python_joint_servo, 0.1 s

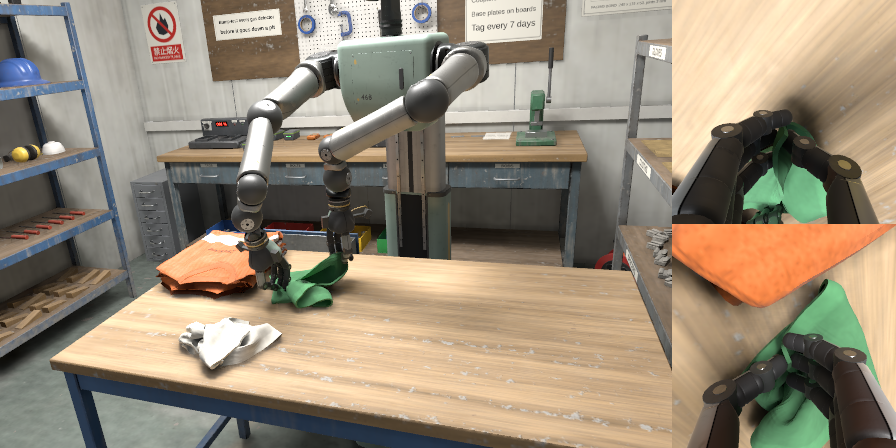R joints 77 5 -122 38 -72 28 -48, 561 -156 834, -31 2 -95, -95 9 31, 1, tips 0 -6 141, 23 8 144, 0 13 145, -23 8 144. L joints 83 5 -114 96 -65 -10 50, 416 -20 874, 0 0 -100, 65 76 0, 0, tips 0 5 142, 23 -1 144, 0 -13 147, -23 -4 144. Torso joints 846. Base. Camera 1580 654 1449, -81 -48 -33, -48 87 -8
right.servo_j([1.339, 0.086, -2.129, 0.671, -1.255, 0.495, -0.840])
right.gripper.move(0.001)
right.move_thumb(0.000, -0.006, 0.141)
right.move_index(0.023, 0.008, 0.144)
right.move_middle(0.000, 0.013, 0.145)
right.move_ring(-0.023, 0.008, 0.144)
left.servo_j([1.446, 0.086, -1.998, 1.671, -1.141, -0.169, 0.865])
left.gripper.move(0.000)
left.move_thumb(0.000, 0.005, 0.142)
left.move_index(0.023, -0.001, 0.144)
left.move_middle(0.000, -0.013, 0.147)
left.move_ring(-0.023, -0.004, 0.144)
torso.move(0.846)
base.move(0.000, 0.000, 0.000)

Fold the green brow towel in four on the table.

right.servo_j([1.341, 0.091, -2.122, 0.684, -1.256, 0.487, -0.835])
right.gripper.move(0.000)
right.move_thumb(0.000, 0.000, 0.139)
right.move_index(0.023, 0.006, 0.144)
right.move_middle(0.000, 0.007, 0.144)
right.move_ring(-0.023, 0.006, 0.144)
left.move_thumb(0.000, -0.005, 0.137)
left.move_middle(0.000, -0.001, 0.143)
left.move_ring(-0.023, -0.003, 0.144)
